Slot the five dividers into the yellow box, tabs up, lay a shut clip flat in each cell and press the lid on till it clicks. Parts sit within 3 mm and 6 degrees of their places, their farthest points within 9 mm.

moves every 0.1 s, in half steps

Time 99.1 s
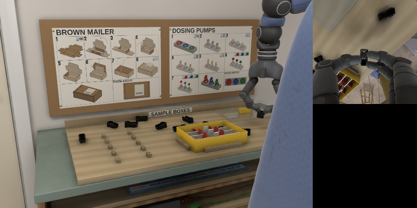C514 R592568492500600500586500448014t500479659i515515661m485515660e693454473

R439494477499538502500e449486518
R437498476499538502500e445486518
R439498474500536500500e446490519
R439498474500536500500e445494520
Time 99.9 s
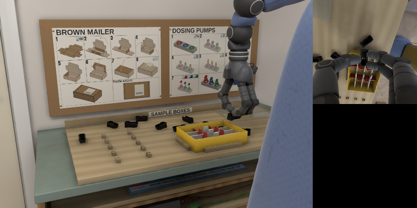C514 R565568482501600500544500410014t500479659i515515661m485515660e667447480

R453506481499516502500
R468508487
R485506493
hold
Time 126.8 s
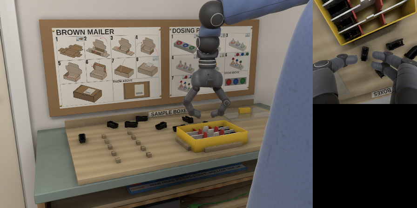C514 R545576503500600500400500509034t500471659i515527660m485527660e648460492

R498522499
R499514497
hold
hold
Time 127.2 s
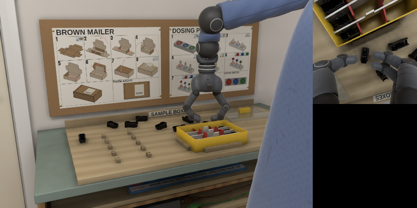C514 R545580503500600500401500510034t500471659i515527660m485527660e648463493

hold
R500506496500508500500t500507500i500494500m500495500
R500514496500512500500
R500512496500510500500m500495500
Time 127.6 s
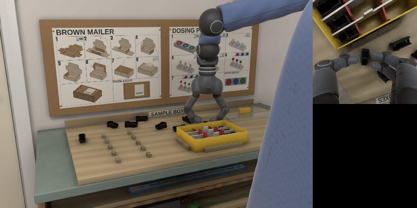C514 R545582503500600500401500515024t500477659i515522660m485523660e648464494

Rt500503500i500494500m500495500
Ri500494500m500495500
Rt500502500i500494500m500495500
Rt500503500i500494500m500495500
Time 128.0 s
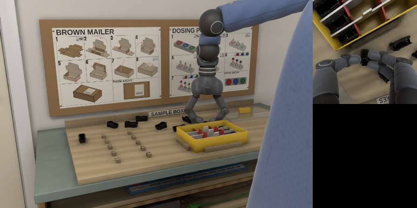C514 R545582503500600500401500517015t500479659i515516661m485518660e648464494

R498498499t500504500i500494500m500495500
Rt500500499i500499499m500494499
Rt500502498i500498498m500499499
Rt500505497i500496497m500498498
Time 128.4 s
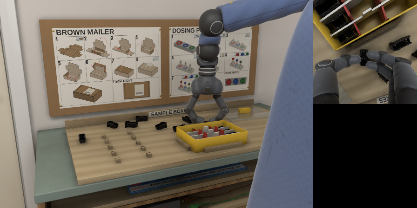C514 R545582503500600500401500517014t500478659i515515660m485515660e648464494

R499496497t500508496i500494497m500497497
R499486497m500495497
R499476497t500508496i500493497e504488493
R499472497502494501500
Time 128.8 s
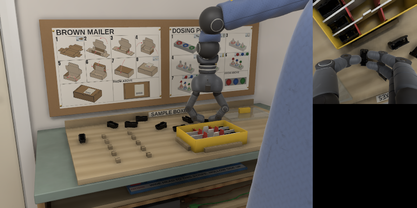C514 R545580503500600500401500517014t500479659i515515660m485515660e648463493

R499476497500486500500
R499480497500476500500
R498480499500468500500
R499480497500462500500
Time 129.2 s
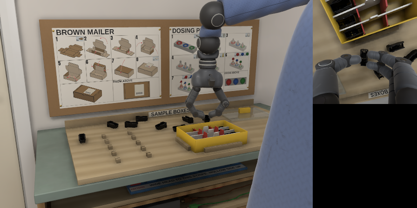C514 R545576503500600500400500497014t500479659i515515660m485515660e649460492

R499480497500462500500e498482492
R499480494501462498500
R497480493503462499500
R498482492502460501500
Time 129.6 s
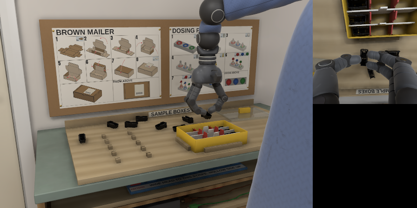C514 R545572503500600501405500469014t500479659i515515660m485515660e648456489

R499482490500462500500
R497484489500462500500
R495486485500462500500e495486492
R494488482500462500500
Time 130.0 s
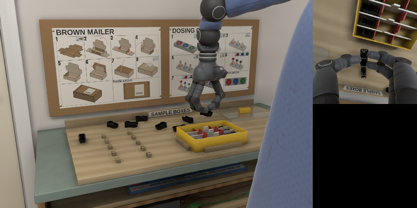C514 R545569500500600500417500444014t500479659i515515660m485515660e648453488

R494488482500462500500
R495490481500462500500
R495492481500462500500
R495494481500462500500e496490495
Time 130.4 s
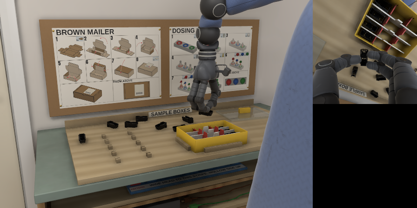C514 R544568497500600500436500423014t500479659i515515660m485515660e648451487

R495494481500462500500e495488492
R495494481500462500500
R495496481500462500500
R495498481500462500500
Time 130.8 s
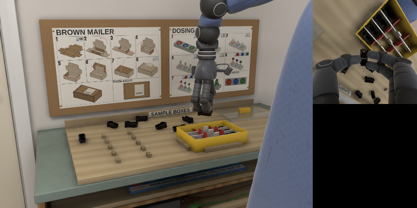C514 R543568493500600500460500408014t500479660i515515660m485515660e646448485

R495498481500462500500
R495498481500462500500e496492495
R495498481500462500500e496490495
R495498481500462500500
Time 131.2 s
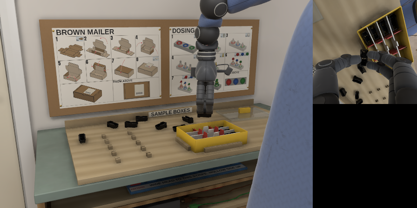C514 R542568490500600500487500401014t500479660i515515660m485515660e645446484

R495496481500462500500
R495498481500462500500
R495498481500462500500
R495498481500462500500e496492495
